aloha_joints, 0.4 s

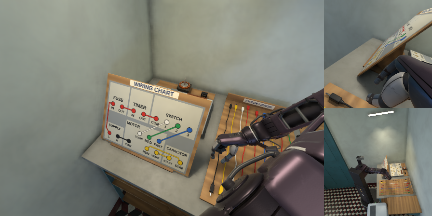R joints 9 116 -78 113 21 45 60, 208 -360 92, -11 44 -89, 86 49 14, 11, tips 12 22 104, 13 56 105, 5 36 62, -8 34 55, -18 33 50. Torso joints 674. Base. Head -36 44. Camera 116 -52 580, 59 -42 -69, -58 -81 0
[0.153, 2.026, -1.357, 1.972, 0.370, 0.778, 1.043, 0.14, 0.012, 0.022, 0.104, 0.013, 0.056, 0.105, 0.005, 0.036, 0.062, -0.008, 0.034, 0.055, -0.018, 0.033, 0.050, 0.674, 0.000, 0.000, 0.000, -0.620, 0.761]

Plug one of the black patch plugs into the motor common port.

[-0.038, 1.895, -1.188, 1.878, 0.192, 0.803, 1.275, 0.13, 0.012, 0.022, 0.104, 0.012, 0.056, 0.105, 0.005, 0.036, 0.062, -0.008, 0.034, 0.055, -0.018, 0.033, 0.050, 0.674, 0.000, 0.000, 0.000, -0.620, 0.761]
